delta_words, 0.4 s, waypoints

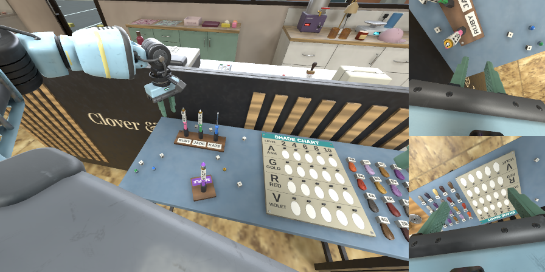R 383 207 115, 0 100 0, -92 0 38, 110. L -141 369 475, 0 100 0, -74 0 -67, 31. Base. Head 22 47. Camera 1387, 0 73 68, 100 0 0

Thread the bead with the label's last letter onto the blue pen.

R right 0 L left 40 down 121 near 99 tipaway 0 B500500500
